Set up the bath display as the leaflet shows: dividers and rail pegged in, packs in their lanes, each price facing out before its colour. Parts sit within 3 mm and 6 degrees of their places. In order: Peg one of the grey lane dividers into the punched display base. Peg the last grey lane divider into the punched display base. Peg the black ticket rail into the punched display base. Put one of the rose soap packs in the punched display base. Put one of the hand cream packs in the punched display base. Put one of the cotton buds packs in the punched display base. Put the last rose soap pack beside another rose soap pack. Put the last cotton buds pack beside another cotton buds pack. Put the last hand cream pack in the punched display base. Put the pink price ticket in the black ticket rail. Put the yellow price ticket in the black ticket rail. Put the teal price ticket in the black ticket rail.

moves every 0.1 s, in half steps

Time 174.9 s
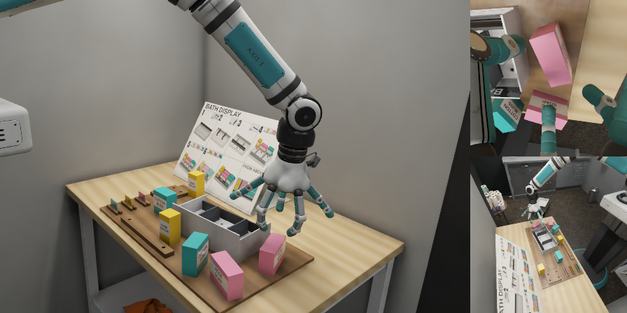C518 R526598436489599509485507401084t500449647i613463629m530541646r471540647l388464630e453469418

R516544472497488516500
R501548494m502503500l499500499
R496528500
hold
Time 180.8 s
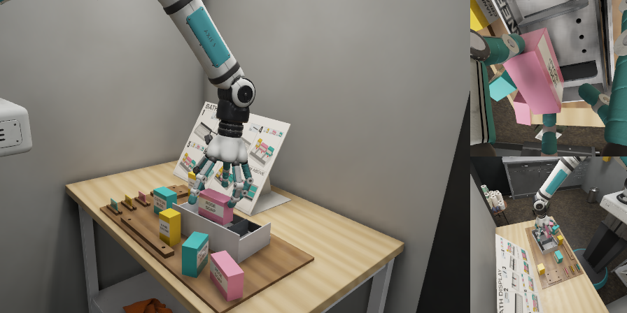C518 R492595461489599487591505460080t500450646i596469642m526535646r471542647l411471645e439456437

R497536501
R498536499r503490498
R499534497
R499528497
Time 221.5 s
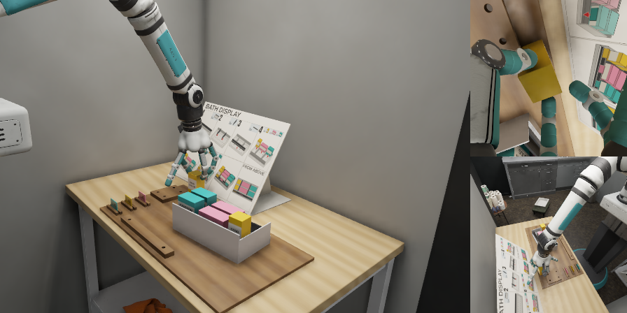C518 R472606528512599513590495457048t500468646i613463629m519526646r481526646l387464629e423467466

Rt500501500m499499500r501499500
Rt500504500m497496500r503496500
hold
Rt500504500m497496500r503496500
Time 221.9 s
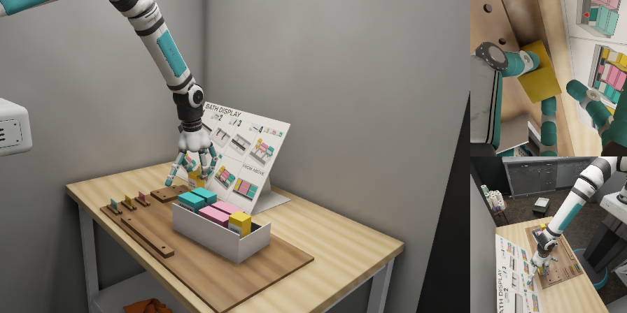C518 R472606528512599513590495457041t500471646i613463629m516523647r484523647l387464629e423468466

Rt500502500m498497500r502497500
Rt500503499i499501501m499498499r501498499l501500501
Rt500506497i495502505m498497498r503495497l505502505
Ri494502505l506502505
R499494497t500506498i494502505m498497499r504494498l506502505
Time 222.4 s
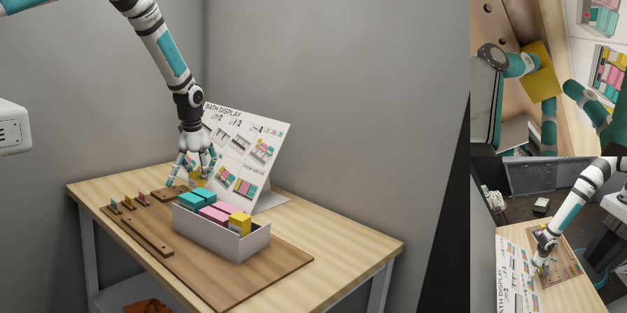C518 R472606528512599513590495457036t500473646i610465632m514519645r485523646l391465633e423468466

R500478496i494502505l506502505
R502458490i494502505l506502505
R513436473i494502505m499499499r503492497l506502505
R524422454t500506498i494502504l506502504
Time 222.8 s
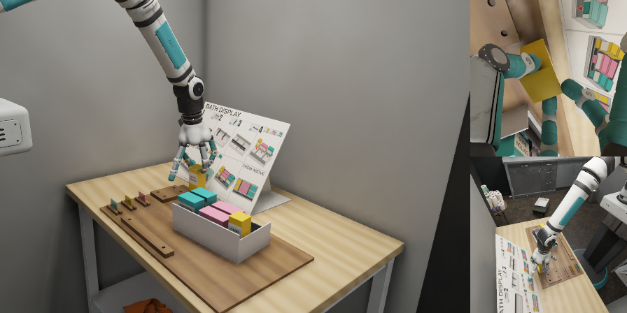C518 R473598525512598513590495457035t500473646i603467638m513518645r485523647l398467638e422461463

R535426435500498500500
R545440419
R549452410i496501502m499500500l503501502
R551460407i495501503r504492496l504501502
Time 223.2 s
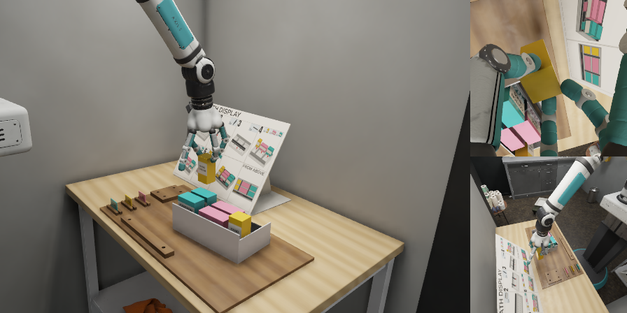C518 R482585510512598513591495458034t500473646i598468641m513517644r484523647l402468641e424450451

R552468405
R553474403498498499500i496501502
R553480403l503501502
R551484402
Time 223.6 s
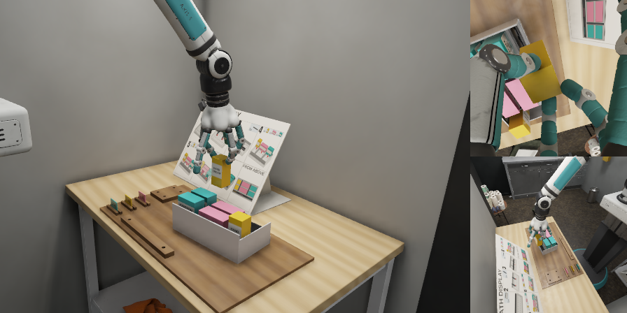C518 R494579489512598513591494459034t500473646i592470644m513518644r484522647l406470643e427445440

R553486403499500502500i498501501l503501501
R553488401499498502500i498501501l501500500
R553492401
R550498404i498501501l502501501
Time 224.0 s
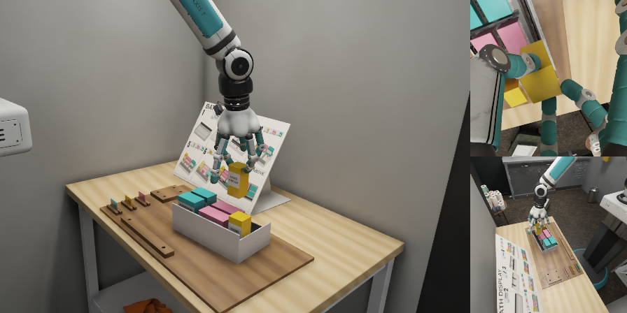C518 R505577468511599513591495460034t500473646i590471645m513518644r484522647l409470644e432444430

R545512415
R536528433
R518542462
R504544486
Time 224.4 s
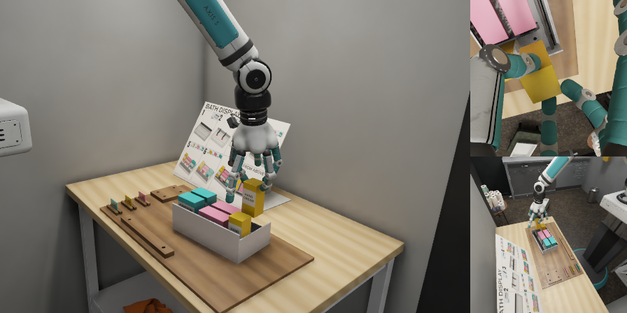C518 R513583454510599513591496460034t500473646i589471645m513518644r484522647l411471645e438448424

R499528497
hold
hold
hold
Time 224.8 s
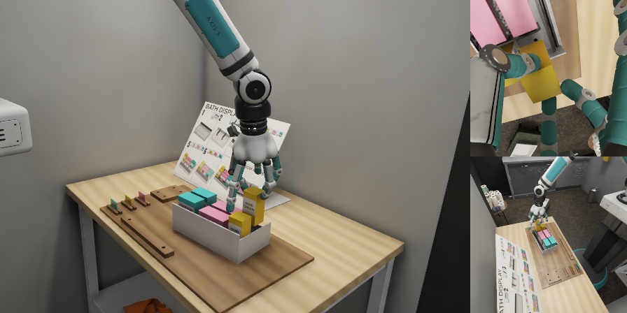C518 R513587454511599513591495460034t500473646i589471645m513518644r484522647l411471645e440450424

hold
hold
R497498501m498501501r503491497
hold
R496496500
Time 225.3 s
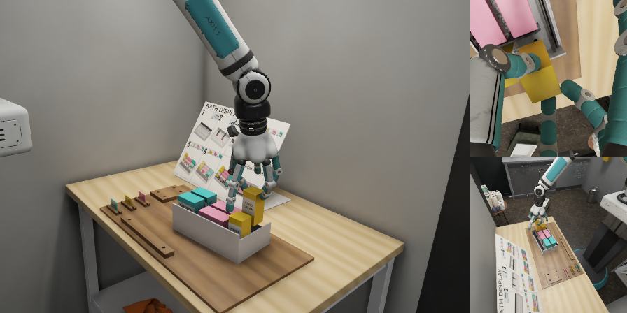C518 R513587454511599513591495460035t500473646i589471645m512519645r483522647l411471645e440450425

hold
R498498499m500499499r505492496
hold
R497504501501498498500
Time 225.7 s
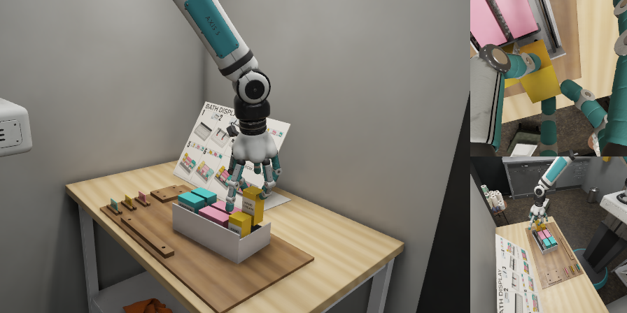C518 R513587455511599513591495460034t500473646i589471645m512518645r484522647l411471645e440450425

R494514504497494496500
R494524504497494496500
R496530503499498497500
R498534499
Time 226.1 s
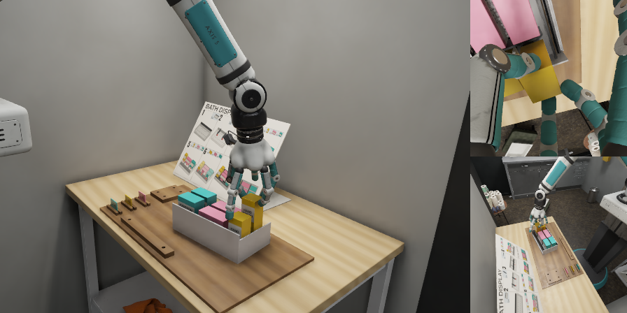C518 R512593455513598512592493462034t500473646i589471645m512518645r484522647l411471645e441453426

R498534499
R499528497
R496518498
R496512498
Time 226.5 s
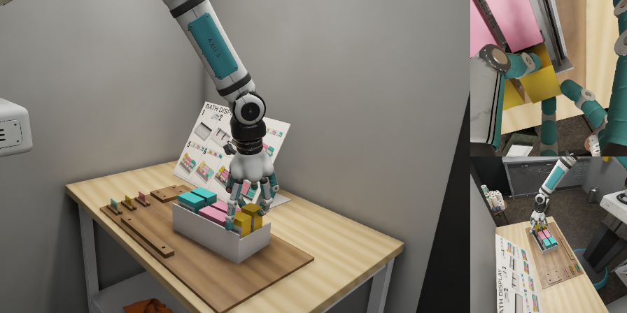C518 R512599455513598512592493462034t500473646i589471645m512518645r484522647l411471645e444457427

R498508499
R500504500
R498500499
hold
hold
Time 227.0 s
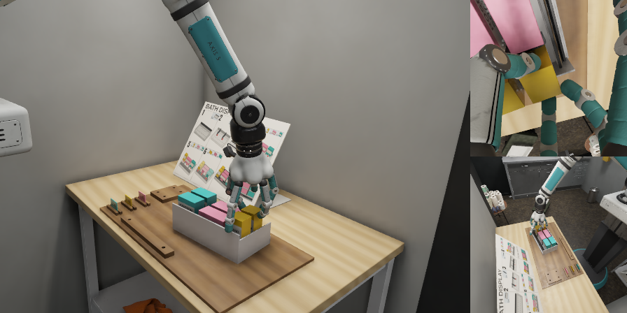C518 R512600455513598512592493462034t500473646i589471645m512518645r484522647l411471645e445458427

hold
R498500499t500503499r502496498
Rt500500499r500499500
Rt500499500m500501500r499500500
Rt500499500m501501500r499500500
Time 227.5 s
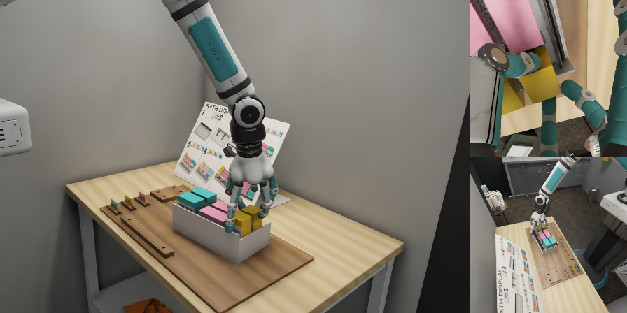C518 R512600455513598512592493462036t500472646i589471645m512518645r484523647l411471645e445458427

Rt500499500r499501500
Rt500498500m501502500
Rt500498500m502502500r499501499
Rm501502500
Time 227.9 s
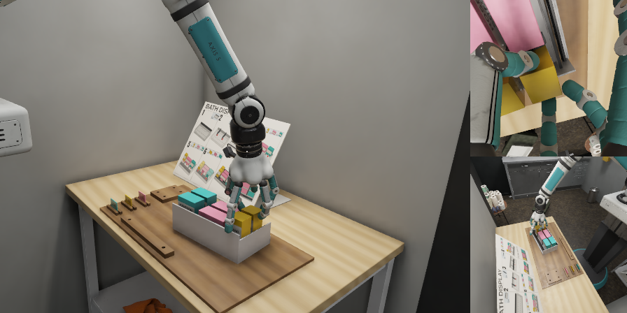C518 R512600455513598512592493462040t500470646i589471645m514520645r483525647l411471645e445458427

hold
hold
R499496497i509497495m502502500l491497495
R499494497i513496492m503503501l487496492
R498488499i513496492l487496492
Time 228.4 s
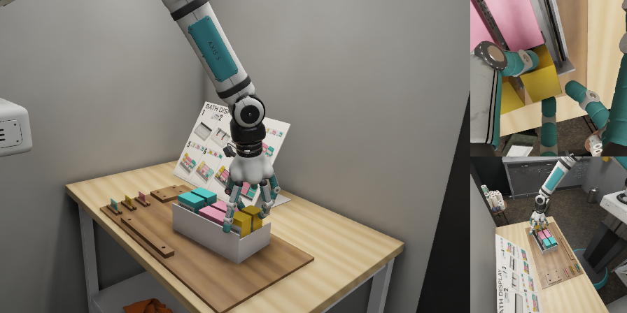C518 R512600455513598512592493462043t500470646i598468640m516523645r482525646l402469640e445458427

R498482499i513496491l487496491
R498476499i511496492m501501501l490496492
R496470498i509497493l491497493
R496474498i505498495l494498495
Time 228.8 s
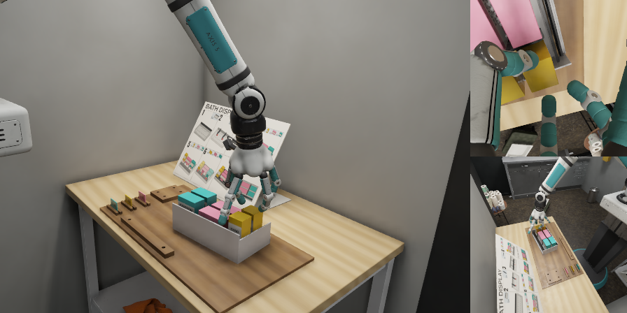C518 R512594455513598512592492462044t500470646i611464631m517524646r482525646l389464631e443455426

R498484499
Ri501499498
Ri502499498l499499499
Ri502499498l498499498
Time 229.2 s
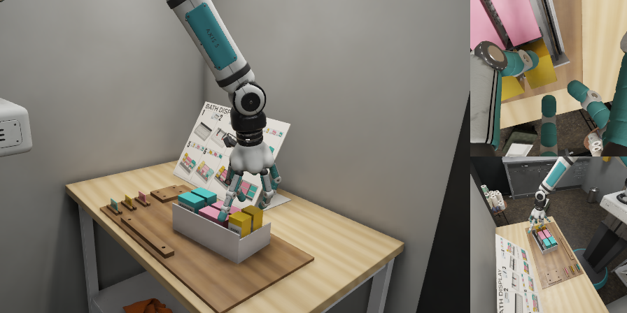C518 R512593455513598512592493462044t500470646i609464633m517524647r482525646l388464630e442453426

R483496508498494499500t500503500i504499496m498497500r501497500
R459492527496484500500t500507500m496494500r503495500l499500499
R435492544496476500500t500509500m494492500r505492500
R420494553494470499500t500511500m494491500r507491500
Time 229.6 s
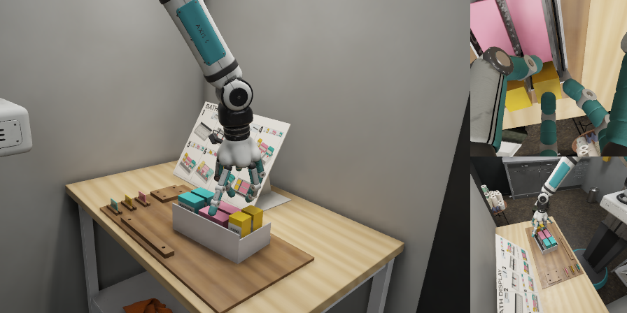C518 R502593462511599511596492475030t500477647i609464632m513519647r485520647l387463629e438451429

R414496555493468501500t500510500r507491500
R415498557493468501500t500507497i503499498m496494497r504495497l502501502
R415502557495468502500t500501500i504499497m499499500r501499500l501500500
R413504556495466502500t500501500m498498500r501498500l500500499
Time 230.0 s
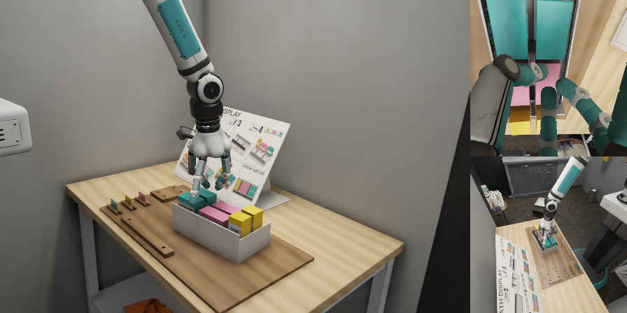C518 R484593474509599508600491500016t500485646i612464630m510513646r490514646l389464630e431447437

R413504556495466502500t500505498i501500499m497496498r503496498l501500500
R415504557495466502500t500517490i497501502m491487491r510487491l502501502
R416506555495468502500t500499501i501499498m500499501r501499501l499500500
R414510555495468502500t500501499i502499498m498498499r502498499l499500500
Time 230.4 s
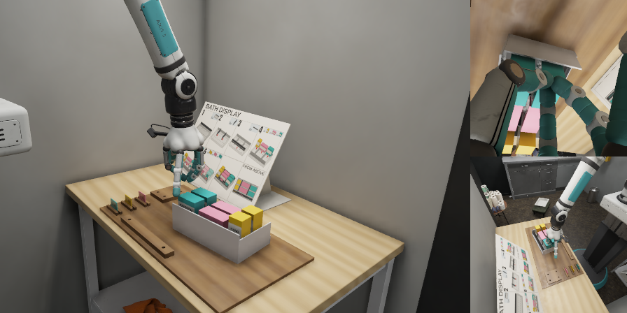C518 R466594487506600505597493525004t500492643i608465634m507508644r493508644l388464630e423445446

R416512555496468503500t500492505i505498495m502505503r497505503l498499499
R416514555496468505500m501503502r499503502
R417518554496468505500
R419522554496466503500i503499498
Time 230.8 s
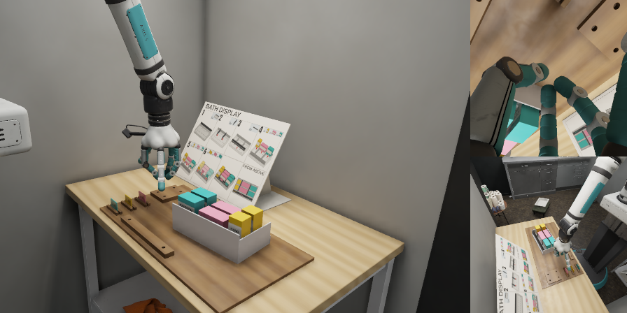C518 R448598499503600502588496548012t500486646i609464632m509511647r492512647l388464630e415447455

R420528553496468503500
R423536550498470504500i503499497
R436542541498476504500
R459546527498484504500
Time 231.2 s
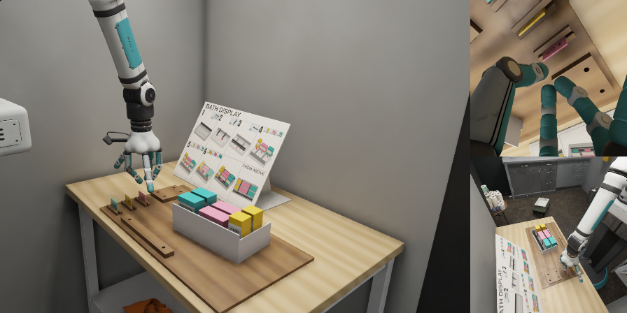C518 R432607510501600500576499565012t500486646i612463630m509511647r492512647l389464631e409453466

R479538512501492503500
R494518504502496501500
hold
R500496496
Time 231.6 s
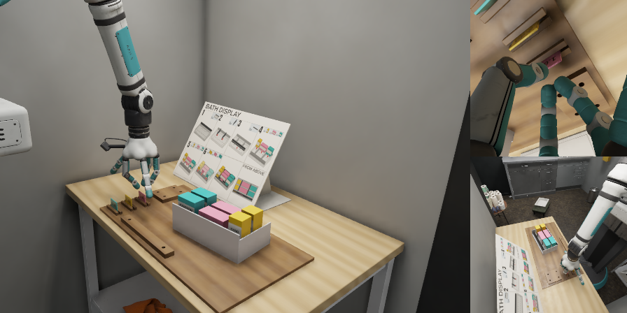C518 R431611511501600500574499567012t500486646i612463629m509511647r492512647l389464631e409457469

hold
R501504498
R501516498
R502524496
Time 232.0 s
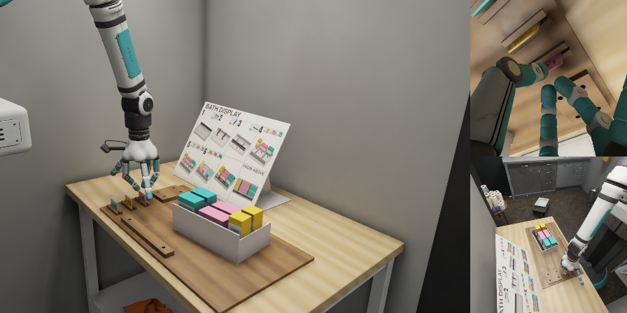C518 R431613511501600500575499567012t500486646i612463629m509511647r492512647l389464631e409459470

R502526496
R502522496
R500516496
R499508497
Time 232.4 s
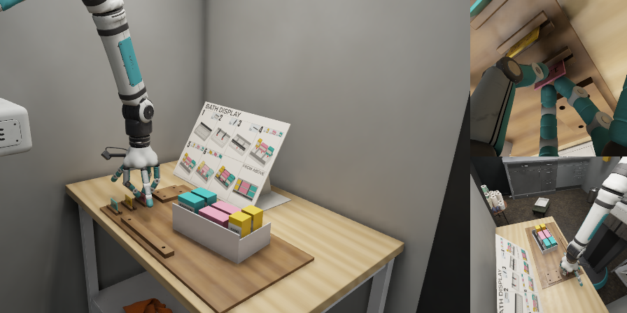C518 R431618511501600500575499567012t500486646i612463629m509511647r492512647l389464631e410462472

hold
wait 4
R502500496
hold
R502498496
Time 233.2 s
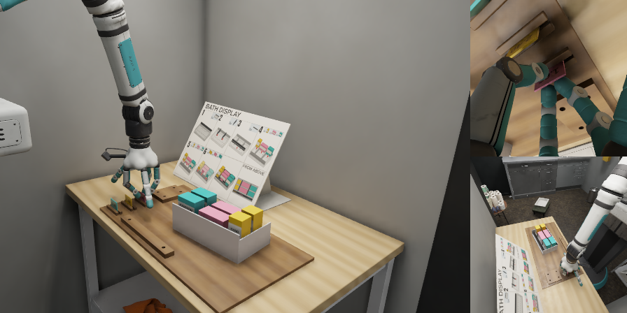C518 R431618511501600500575499567012t500486646i612463629m509511647r492512647l389464631e411463472

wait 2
Rt500501500m498498500r501498500
Rt500504500m497496500r503496500
Rm496495500r503496500
Rt500505500m496495499r503495499
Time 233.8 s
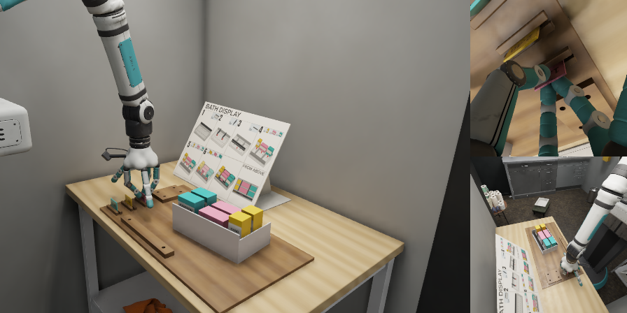C518 R431618511501600500575499567005t500489646i612463629m507508648r493509647l389464631e411463472

Rt500505500m495494501r505494501
Rt500505500m495495501
Rt500502499m496496498r504496499
Rt500504496i496502503m495495493r505495493l501500501
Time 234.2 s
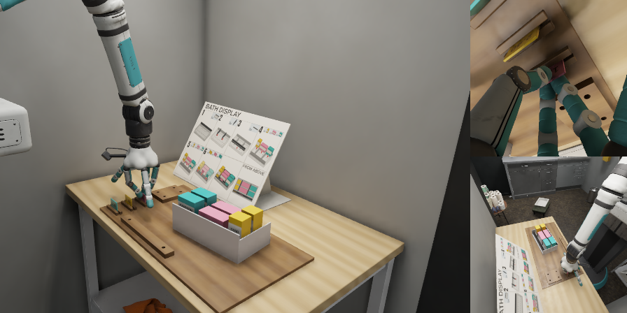C518 R431618511501600500575499567001t500491647i612463629m506506650r493506650l389464631e411463472

R500498496t500506495i494502505m494494492l505502504
R499490497t500508496i494502505m494494494r506494494l507503506
R499480497t500507497i494502505m493492496l506502505
R499474497i494502505m493492497l506502505
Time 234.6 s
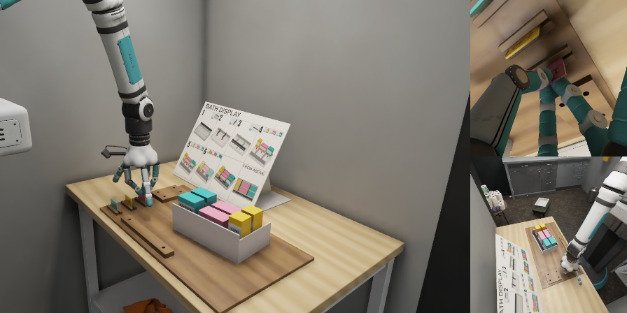C518 R431615511501600500575499567001t500493646i605466636m506507649r493507648l395466636e410461471

R502470496499502502500i494502504l506502504
R508456493499510502500i494502504m493491495
R520438490503522499500i494502504l503501502
R536434480506542496500i493502504l505501503
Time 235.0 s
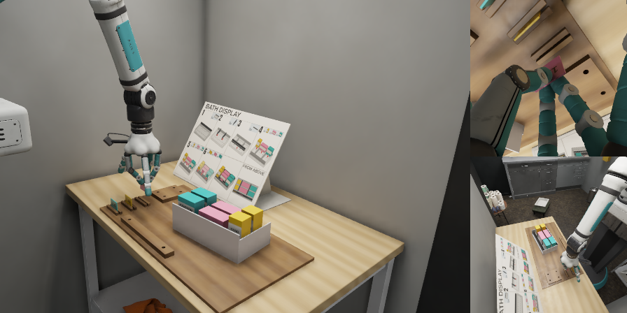C518 R434605509501600501582498557001t500492647i598468640m505506650r493506648l401468640e409454466

R550440473509560495500i493502504l506502503
R557452469512566494500i493502504l504501502
R557462469512566493500i495502503l503501502
R557470469514566493500l504501502
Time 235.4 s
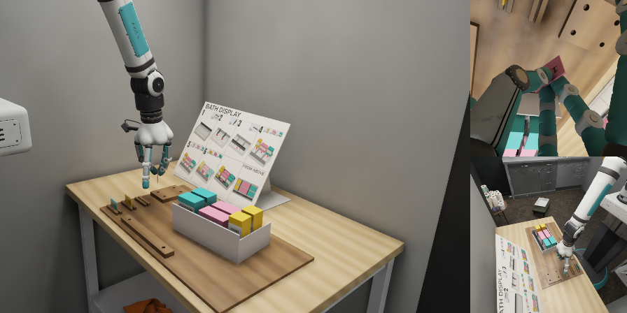C518 R446596503508599508599491511001t500492647i590471645m505506650r493506648l406469643e411446457

R557474469515566496500
R557478469514568498500t500506497l502501501
R557480469513568500500i499500500m493491494l501501500
R558484470512566503500
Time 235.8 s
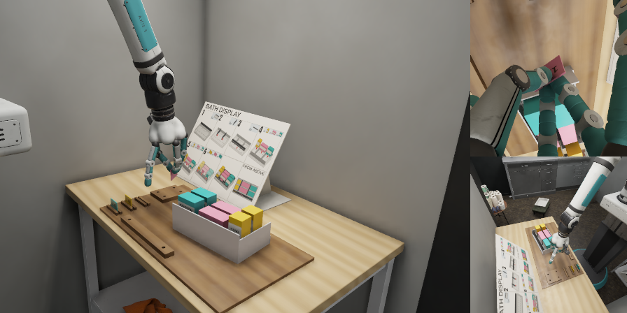C518 R459591497514598513592492461001t500492647i589471645m506505649r493506648l410471645e415443450

R560486471510566507500l502500500
R560486471506568510500
R558488470503568512500
R558488470500566513500
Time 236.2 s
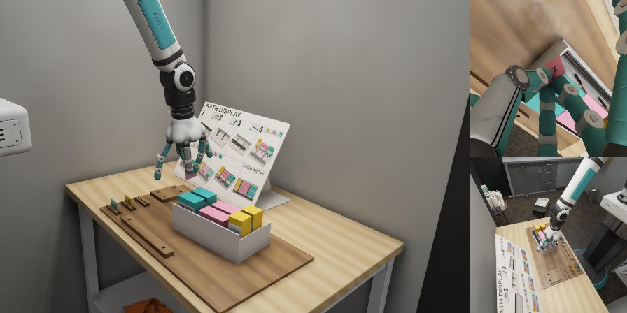C518 R472589492512599510561501421001t500492647i589471645m506505649r493506648l411471645e420443446

R558490472496566514500
R557492474490566515500
R557494474488564516500
R555494473485564517500
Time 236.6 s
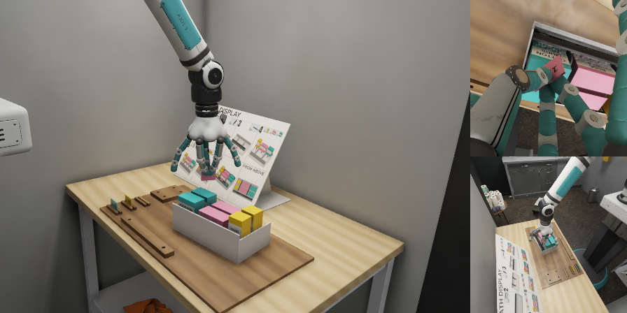C518 R484588486502600500517499401001t500492647i589471645m506505649r493506648l411471645e427448445

R555494473481564517500
R554496475475562515500
R554498475474562512500
R553500477471560510500
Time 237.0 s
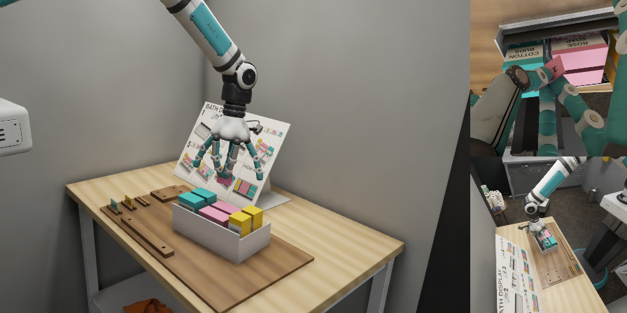C518 R495587480487598484471481406001t500492647i589471645m506505649r493506648l411471645e436459446

R553502477470560508500
R551512477471556504500
R543526479475548501500t500506497m492491493
R525558485485528499500
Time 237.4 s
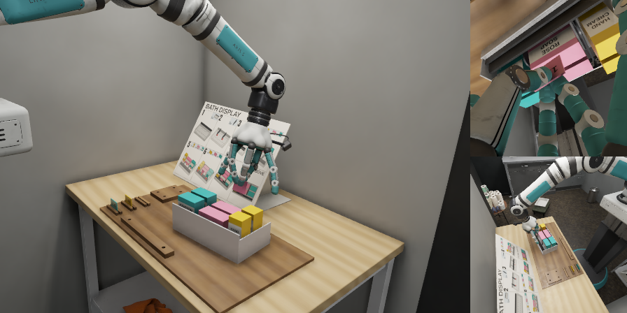C518 R505591476475593473440463429001t500492647i589471645m505505649r493506648l411471645e446477447

R508584493494510499500
R499580497
R498558499
R497528501
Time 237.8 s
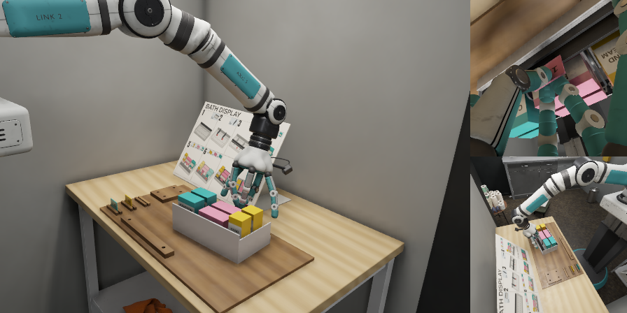C518 R506607475474592471439462431001t500492647i589471645m505505649r493506648l411471645e449491449

hold
hold
hold
hold
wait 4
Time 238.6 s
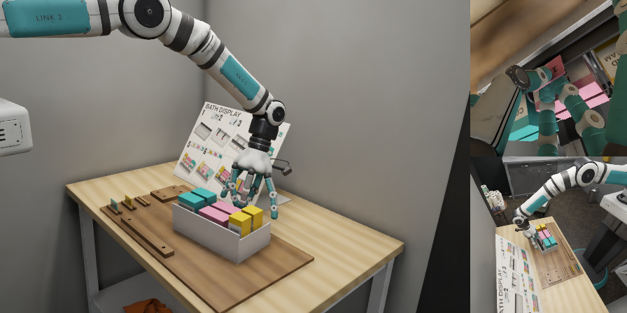C518 R506607475475593472439462430001t500492647i589471645m505505649r493506648l411471645e449492449

R496504500492502503500
R495510502483504508500
R493514501486502507500
R495510497492502503500
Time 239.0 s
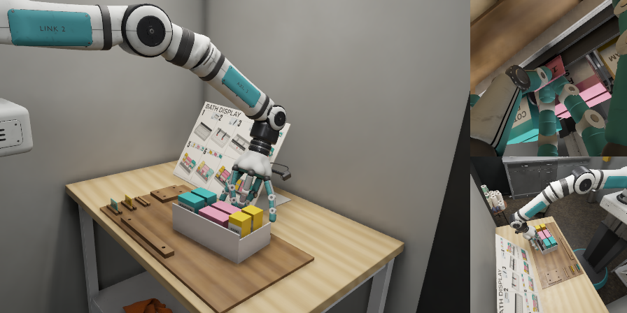C518 R505609476471589464439454435001t500492647i589471645m505505649r493506648l411471645e449500451

R495504496
R497504496
R498502499
hold
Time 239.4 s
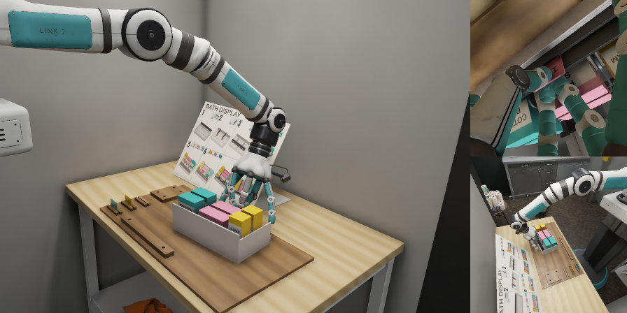C518 R504610476471588464439453436001t500492647i589471645m505505649r493506648l411471645e449502451

hold
hold
hold
Rt500504498m494493496r505496497
Rt500501499m498497498r502498499
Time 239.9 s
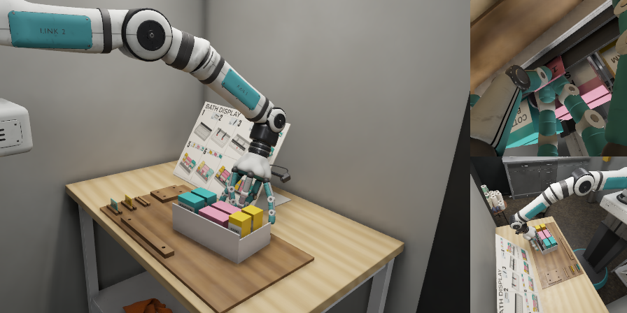C518 R504610476471588464439453436001t500492647i589471645m506505649r493506648l411471645e449502451

Rt500499500m500500499r499500500
Rm501501498
Rt500499500r500501500
Rm501501499r500501500
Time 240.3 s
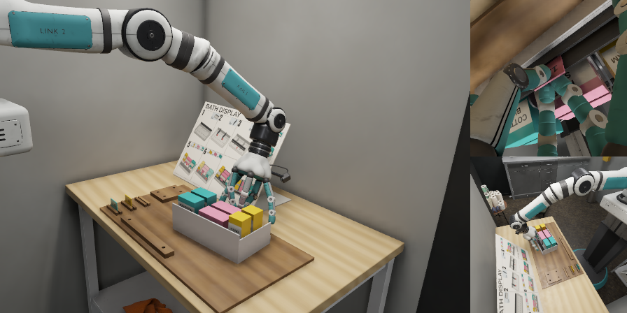C518 R504610476471588464439453436004t500490647i589471645m507507648r492507648l411471645e449502451

Rt500497499i503499499m502503499r499503499l497499499
hold
Ri506498497m501503500l494498497
Rt500500501i512496492m500502500r500501500l488496493
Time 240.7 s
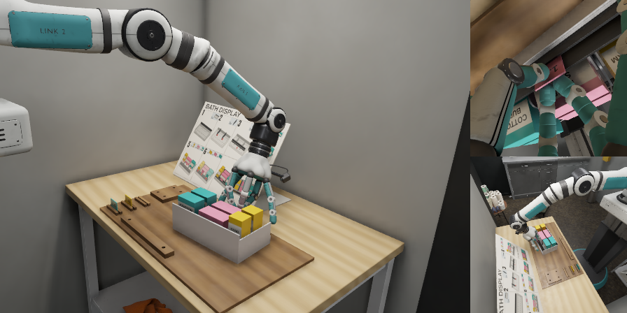C518 R504610476471588464439453436009t500487647i593470643m508509647r491509647l407469643e449502451

R500494500503498499500t500501500i515495490m499501500r501500500l487496492
R504484500508498497500i513496491l487496491
R508476502512498494500i510497493l490497492
R508474502514496493500i507498494l492498494
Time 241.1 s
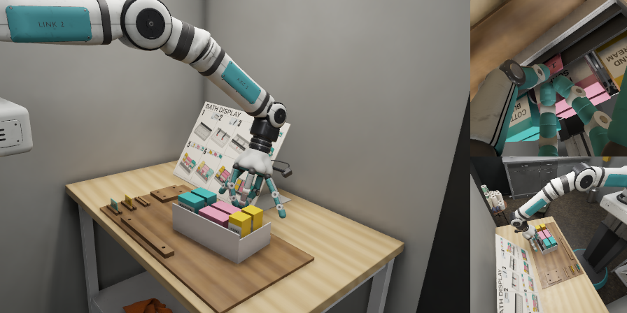C518 R506607476474591469439459432008t500488647i609464632m508510647r492509647l392465633e449497450

R507478508518496491500r501500499l494498496
R513486515519500487500
R515500516516500485500i504499496l499500499
R510514511511500490500i504499496
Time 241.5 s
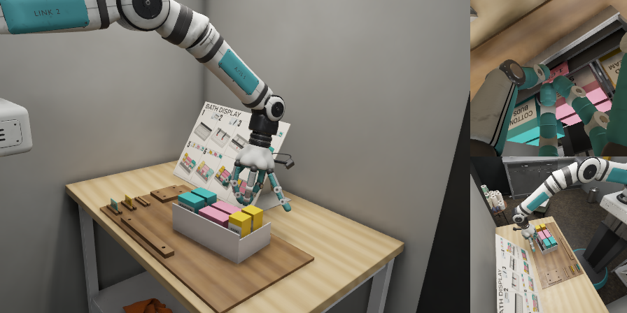C518 R509606480482596480437473427008t500488647i609465633m508510647r493509646l389464631e448488448

R502520505
R497522496l497499497
R493516492501500498500l497499497
R489508486
